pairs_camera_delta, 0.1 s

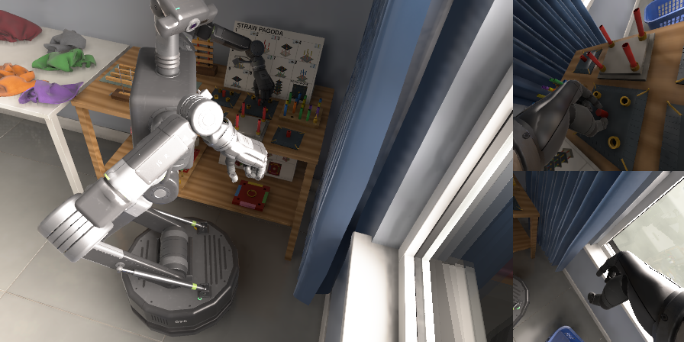R -24 11 884, -8 71 70, 98 -9 20, 23, tips 15 20 125, 15 73 125, 7 44 74, -10 40 66, -22 39 59. L 16 -316 1698, -8 71 70, -50 -64 59, 10, tips 15 -27 124, 15 -62 126, 6 -43 74, -10 -40 66, -22 -40 59. Base. Camera 1757, 8 -71 -70

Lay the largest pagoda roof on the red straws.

R: position x=+0 y=+0 z=+0 rotation rx=+0.1 ry=+0.0 rz=+0.0 thumb thumb_x=+0 thumb_y=+0 thumb_z=+0 index index_x=+0 index_y=+0 index_z=+0 middle middle_x=+0 middle_y=+0 middle_z=+0 ring ring_x=+0 ring_y=+0 ring_z=+0 little little_x=+0 little_y=+0 little_z=+0 | L: position x=+0 y=+0 z=+0 grip=-6 thumb thumb_x=+0 thumb_y=-4 thumb_z=+0 index index_x=+1 index_y=+6 index_z=+0 middle middle_x=+0 middle_y=-1 middle_z=+0 ring ring_x=+0 ring_y=+0 ring_z=-1 little little_x=+1 little_y=+0 little_z=-1
